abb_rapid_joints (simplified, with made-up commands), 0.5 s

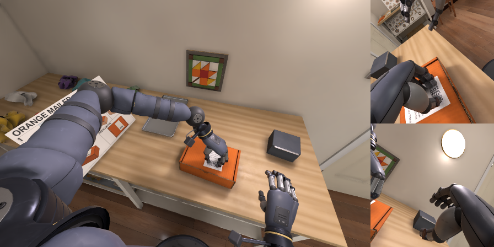R joints 3 50 -67 135 -71 -73 95, 397 -146 162, 80 6 -60, 60 -4 80, 60, tips 15 9 125, 21 84 125, 4 84 125, -12 84 122, -27 86 109. L joints 81 33 -106 95 112 -42 -42, 452 34 93, -13 0 -99, 1 100 0, 24, tips 15 -28 125, 21 -66 125, 4 -68 126, -12 -68 123, -27 -70 110. Torso joints 767. Base. Camera 123 29 658, 63 25 -73, 37 -93 0
T_ROB_R: MoveAbsJ [2.7,49.7,-67.3,135.3,-70.7,-72.8,95.2], v10, fine, tool0;
T_ROB_R: g_MoveTo 59.6;
T_ROB_R: Set_thumb [15.1,9.5,124.6];
T_ROB_R: Set_index [21.2,84.2,125.4];
T_ROB_R: Set_middle [4.1,84.0,125.1];
T_ROB_R: Set_ring [-12.5,84.4,121.8];
T_ROB_R: Set_little [-27.3,86.5,109.0];
T_ROB_L: MoveAbsJ [80.7,33.4,-106.4,94.9,112.3,-42.0,-42.5], v10, fine, tool0;
T_ROB_L: g_MoveTo 23.9;
T_ROB_L: Set_thumb [15.0,-28.1,124.5];
T_ROB_L: Set_index [20.8,-66.3,125.2];
T_ROB_L: Set_middle [4.0,-67.7,126.2];
T_ROB_L: Set_ring [-12.4,-68.2,122.8];
T_ROB_L: Set_little [-27.5,-69.5,109.6];
Set_torso [767.0];
Set_base [0.0,0.0,0.0];

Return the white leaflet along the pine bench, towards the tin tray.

T_ROB_R: MoveAbsJ [2.7,49.6,-67.3,135.0,-70.8,-72.8,95.4], v10, fine, tool0;
T_ROB_R: g_MoveTo 59.9;
T_ROB_R: Set_thumb [15.3,8.8,124.6];
T_ROB_R: Set_index [21.1,83.9,125.4];
T_ROB_R: Set_middle [4.2,84.2,125.2];
T_ROB_R: Set_ring [-12.5,84.6,121.8];
T_ROB_R: Set_little [-27.2,86.4,109.1];
T_ROB_L: MoveAbsJ [88.4,44.7,-108.3,106.1,108.2,-39.2,-30.2], v150, fine, tool0;
T_ROB_L: g_MoveTo 40.6;
T_ROB_L: Set_thumb [15.0,-19.7,124.5];
T_ROB_L: Set_index [20.8,-74.3,125.2];
T_ROB_L: Set_middle [3.7,-75.5,125.5];
T_ROB_L: Set_ring [-12.5,-75.6,122.0];
T_ROB_L: Set_little [-27.5,-76.5,109.6];
Set_torso [768.7];
